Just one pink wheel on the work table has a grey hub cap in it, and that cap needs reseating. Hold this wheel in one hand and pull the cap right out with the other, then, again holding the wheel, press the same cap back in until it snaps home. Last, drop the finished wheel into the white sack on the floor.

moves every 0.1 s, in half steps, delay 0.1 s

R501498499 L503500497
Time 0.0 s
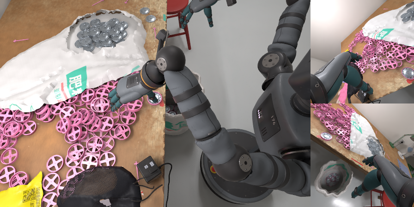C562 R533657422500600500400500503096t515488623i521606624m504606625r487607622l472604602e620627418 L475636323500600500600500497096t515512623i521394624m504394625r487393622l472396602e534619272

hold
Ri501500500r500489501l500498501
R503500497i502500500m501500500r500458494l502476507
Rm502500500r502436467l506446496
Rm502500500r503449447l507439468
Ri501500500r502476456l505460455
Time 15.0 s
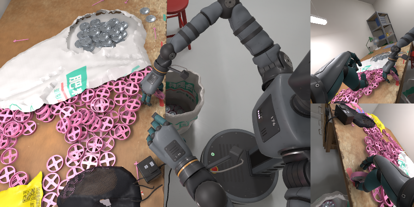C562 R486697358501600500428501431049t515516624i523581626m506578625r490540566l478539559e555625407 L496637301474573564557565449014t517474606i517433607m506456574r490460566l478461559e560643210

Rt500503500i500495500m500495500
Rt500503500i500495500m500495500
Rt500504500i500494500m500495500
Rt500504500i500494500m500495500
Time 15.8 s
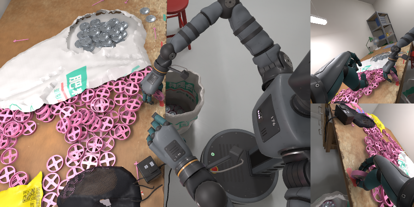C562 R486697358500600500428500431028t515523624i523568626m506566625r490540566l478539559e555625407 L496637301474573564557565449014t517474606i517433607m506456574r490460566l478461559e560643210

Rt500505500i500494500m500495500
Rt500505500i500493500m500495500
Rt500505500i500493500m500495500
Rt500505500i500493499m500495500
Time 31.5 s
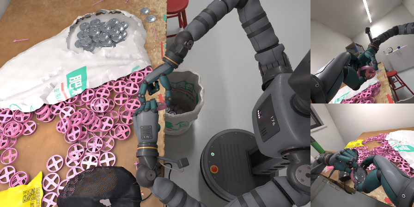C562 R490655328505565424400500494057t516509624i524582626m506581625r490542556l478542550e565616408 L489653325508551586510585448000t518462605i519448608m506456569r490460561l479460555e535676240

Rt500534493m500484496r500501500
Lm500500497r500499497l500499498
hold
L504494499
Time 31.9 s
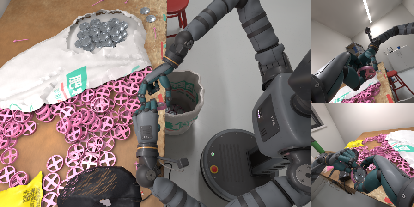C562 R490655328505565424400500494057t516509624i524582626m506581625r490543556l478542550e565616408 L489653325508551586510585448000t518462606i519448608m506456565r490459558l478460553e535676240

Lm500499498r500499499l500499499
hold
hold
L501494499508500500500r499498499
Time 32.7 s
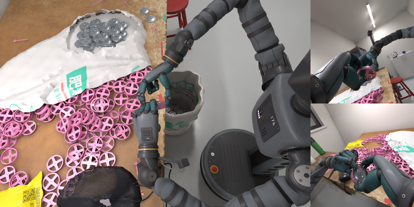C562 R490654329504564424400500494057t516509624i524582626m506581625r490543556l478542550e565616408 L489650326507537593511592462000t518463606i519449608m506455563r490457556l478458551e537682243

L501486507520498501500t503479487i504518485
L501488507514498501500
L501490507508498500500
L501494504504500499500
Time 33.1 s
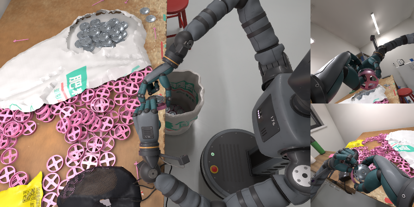C562 R490655328505564424400500494057t516509624i524582626m506582625r490543556l478542550e565616408 L489648328505527596511596473000t518462606i519449608m506455563r490457556l478458551e538686246

hold
hold
L501496501
L503494506
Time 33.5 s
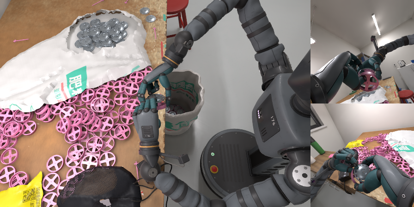C562 R490655329505564424400500494057t516509624i524582625m506582625r490543556l478542550e565616408 L489647329506526596512596474000t518462606i519449608m506455563r490457556l478458551e538687247

L503494506
hold
hold
hold
L500500497497500500500t503479486i504519484
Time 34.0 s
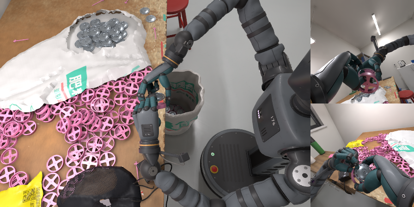C562 R490655329505564424400500494057t515509624i524582625m506582625r490543556l478542550e565616408 L489647330506526596512596474000t518462606i519449608m506455563r490457556l478458551e537686248

L502502496493498498500
L502506493487498498500
L503508489485498498500
L502506487485498498500
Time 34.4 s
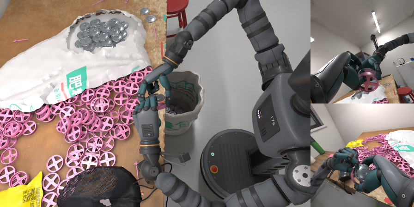C562 R490655328505564424400501494057t515510624i524582626m506582625r490543556l478542550e564616408 L489648329505531595513594469000t518462606i519449608m506455563r490457556l478458551e537685246

L502506487486500496500
Rt499533493 L502508487487500498500
L502508487490500498500
L502506487494500500500
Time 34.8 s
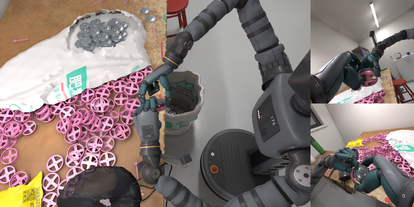C562 R490655328505565424400501494057t515510624i524582626m506582625r490543556l478542550e564616408 L489650327505540592516590460000t518462606i519449608m506455563r490457556l478458551e537682242

L502506487496500501500
L502504490
L503502492497500500500
hold
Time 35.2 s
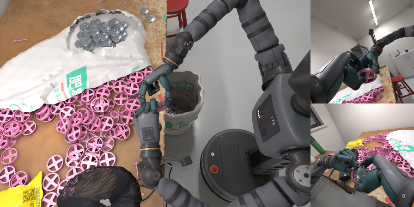C562 R490655328505565424400501494057t515510624i524582626m506582625r490543556l478542550e564616408 L489652326505543590516589457000t518462606i519449608m506455563r490457556l478458551e538681240

hold
hold
L503500500
Rt501533493
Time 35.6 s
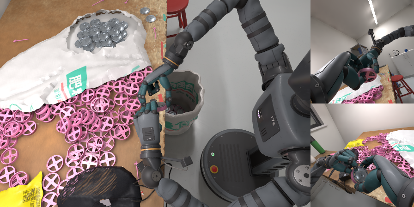C562 R490655328505565424400501494057t515509624i524582626m506582625r490543556l478542550e564616408 L489652326505544590516588456000t518462606i519449608m506455563r490457556l478458551e538681240

hold
L502498496
L501500499
L503500500
hold
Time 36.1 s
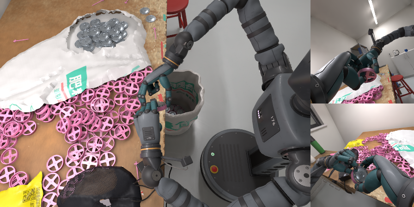C562 R490655328505565424400501494057t514509624i524581626m506582625r490543556l478542550e564616408 L490652326505544590516588456000t518462606i519449608m506455563r490457556l478458551e538681240

Rt503534494
hold
L502498496t502489494i502511492
L500498492t500500501i500501500
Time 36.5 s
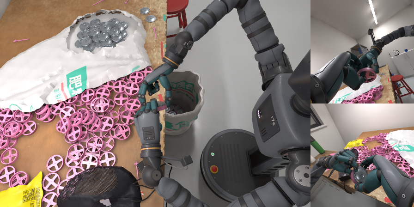C562 R490655328505565424400501494057t514509624i524581626m506582625r490543556l478542550e564616408 L490652326505544590516588456000t518462606i519449608m506455563r490457556l478458551e538681240

L500498492t500501500i500499500
Lt500502499i500498500
L502498496t500502499i500498500
Lt500502499i500497500
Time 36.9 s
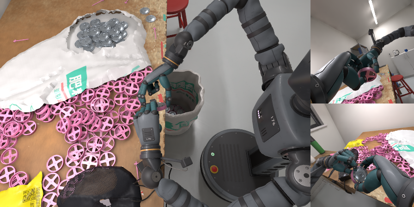C562 R490655328505565424400501494057t515509624i524581626m506582625r490543556l478542550e564616408 L489652325505544590516588456000t518464607i519447609m506455563r490457556l478458551e538681240

Lt500508499i499490499m500501504r500502504l501502502
Lt499511498i498486499m500502507r500501503l500501503
Lt499512498i498489499m500501509r500502507l501502506
Lt500506500
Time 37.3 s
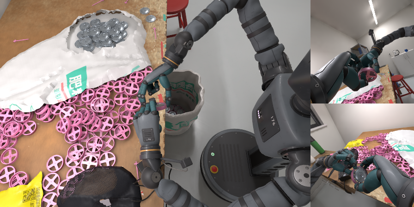C562 R490655328505565424400501494057t515509624i524581626m506582625r490543556l478542550e564616408 L489652325505544590516588456015t517476605i518434608m506457569r490459560l478460554e538681240

Lt500499501m500499504r500500504l500500503
Lt500496500r500500502l500500502
Lt500497500m500500502r500500502
hold
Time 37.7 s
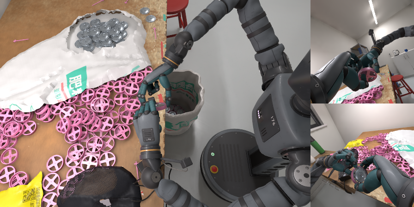C562 R490655328505565424400501494057t515509624i524581626m506582625r490543556l478542550e564616408 L489652325505544590516588456015t517474606i517432608m506457574r490459565l478461559e538681240

Ll501500501
Lr500501501
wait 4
L502490490t500502501i500498500
L498474477
L500468473491500502500t499504500i499495500
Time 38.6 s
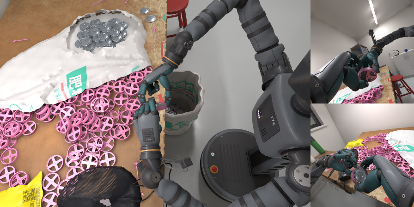C562 R490655328505565424400501494057t515509624i524581626m506582625r490543556l478542550e564616408 L489651324505544590516588456015t517474606i517432608m506457574r490460566l479461559e538681239

L507476478478500506500
L509482483471500510500t499505500i499496500
L509486486468500510500i500497500
L511488488470498508500t500504501i500496500
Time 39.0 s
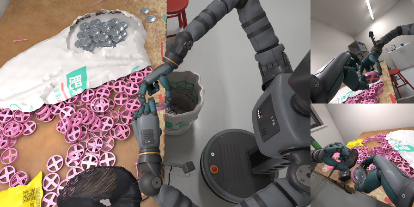C562 R490655328505565424400501494057t515509624i524581626m506582625r490543556l478542550e564616408 L490646319503556583512582444022t516479606i516427608m506457574r490460566l479461559e536672235

Rt503534494m500484497 L510490491474498510500t500503500
L509492492480500507500t500503500i500497500
L507492493483500505500
L503494494490500504500
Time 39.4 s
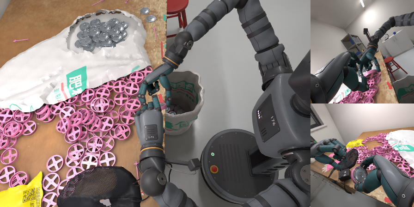C562 R490655328505565424400501494057t515509624i524581626m506582625r490543556l478542550e564616408 L491645316498571570508570429028t516483607i516423608m506457574r490460566l479461559e535663233

L503498497496500501500
L503500500
hold
hold
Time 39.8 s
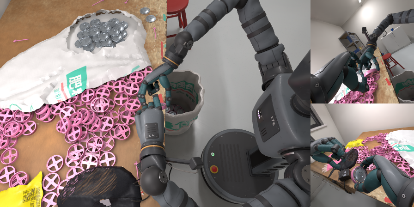C562 R490655328505565424400501494057t515509624i524581626m506582625r490543556l478542550e564616408 L491644316497575566507566425030t516484607i516422608m506457574r490460566l479461559e535661233

hold
hold
L503500503
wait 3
Lt500500501i499499502m500500501
Lt501504508i500493510m499499511
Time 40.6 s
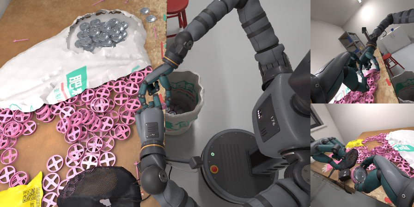C562 R490655328505565424400501494057t515509624i524581626m506582625r490543556l478542550e564616408 L491644316497575566507566425030t516484607i516422608m506457574r490460566l479461559e535661233

Lt502513515i502483516m498486534
Lt498522515i506477513m499463546
Lt498522508i505483506m501443537
Lt499515502i505494502m502456517
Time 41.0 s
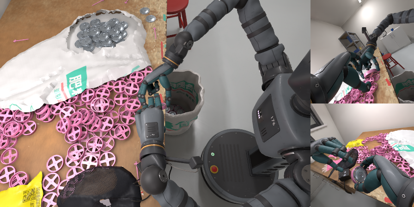C562 R490655328505565424400501494057t515509624i524581626m506582625r490543556l478542550e564616408 L491644316497575566507566425069t516501623i519400624m504435617r490460566l479461559e535661233

Lt500506500i503497500m501474503
Lt500503500m500488500
hold
Lt499498500i501501500m500501499
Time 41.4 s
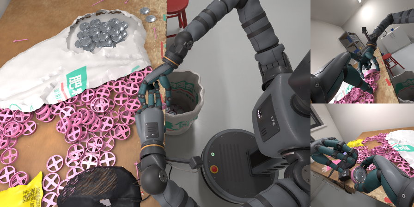C562 R490655328505565424400501494057t515509624i524581626m506582625r490543556l478542550e564616408 L491644316497575566507566425096t516511623i523395625m506396626r490460566l479461559e535661233

L503502500t499493501i500507501m500509500
L503504503t500487501i500512501m500511500
L503506506t500485501i500513500m500512500e500498500
L502508509t500487500i500511500m500512500
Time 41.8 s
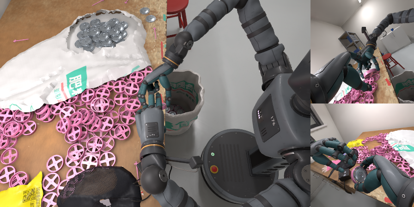C562 R490655328505565424400501494057t515509624i524581626m506582625r490543556l478542550e564616408 L491645317497575566507566425078t515499624i523407626m506406625r490460566l479461559e535661233

L501508507t500487500i500511500m500512500
L501508507t500486500i500512500m500512500
L502508509t500487500i500511500m500512500
L502510509t500490500i500512500m500512500
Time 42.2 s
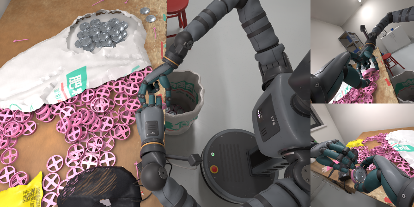C562 R490655328505565424400501494057t515509624i524581626m506582625r490543556l478542550e564616408 L491647318497575566507566425051t515485624i524420626m506420625r490460566l479461559e535661233

L501510507t500491500i500512500m500511500
L503508506t500496499i500503499m500503499
L504508507t500502500i500501500m500501500
L502508509t500498500i500502500m500502500
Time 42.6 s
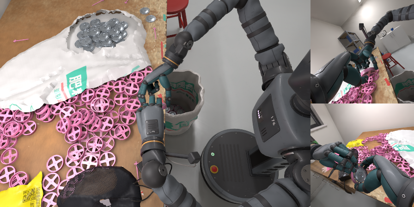C562 R490655328505565424400501494057t515509624i524581626m506582625r490543556l478542550e564616408 L491650320497575566507566425032t515476624i524429625m506430625r490460566l479461559e535663234

L501508507t501490498i500506499m500506499r500500499l500500499
Rt504534493i497482497 L501508507t500500501i500501500m500501500r500499500l500501500
L502510509t500499500i500501500m500501500
L502510509t501488497i499506499m500506498r500500499l500500499
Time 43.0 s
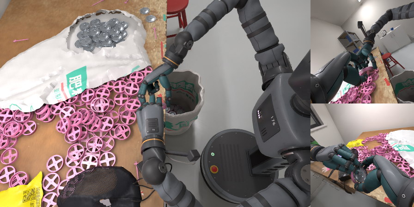C562 R490655328505565424400501494057t516509624i523582626m506581625r490543556l478542550e564616408 L491652322497575566507566425027t515474624i524432625m506433625r490460566l478461559e534664235

L501508507t499500500i500500501m501500500r500500501l501500500
L501508507t500503501i500499501
L501508507r500500501
Rt501534493m501484496 L504508507i500499500m500499501
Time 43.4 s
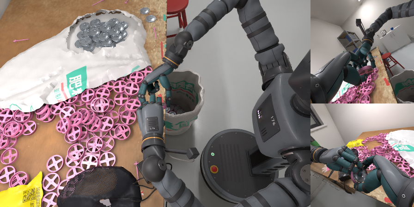C562 R490655328505565424400501494057t517509624i523582626m506581625r490543556l478542550e564616408 L491654324497575566507566425024t515472624i523433626m507433625r490460566l479461559e534665236

L503506506t500501500
L501504504
L503504503
hold
